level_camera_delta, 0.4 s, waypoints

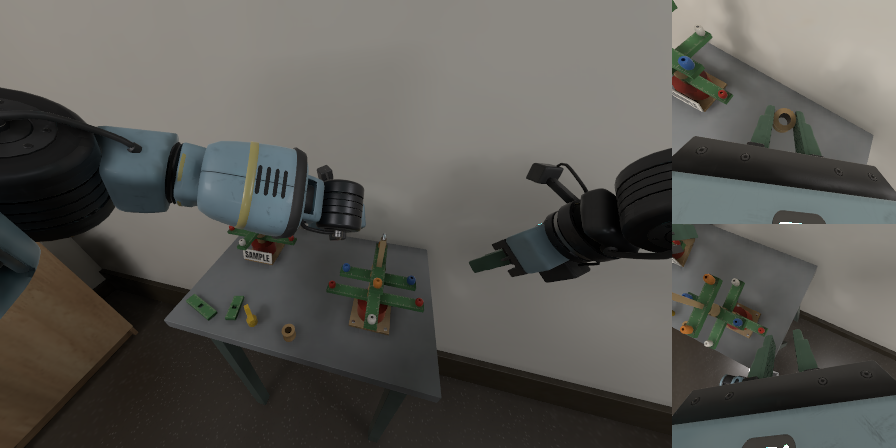R 252 283 256, -20 87 46, 92 0 39, 26. L -5 340 433, -6 71 71, 100 0 8, 27. Base. Head 0 38. Camera 1297, 0 62 79, 100 0 0

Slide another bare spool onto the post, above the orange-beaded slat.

R500500500 L565390396500522500473
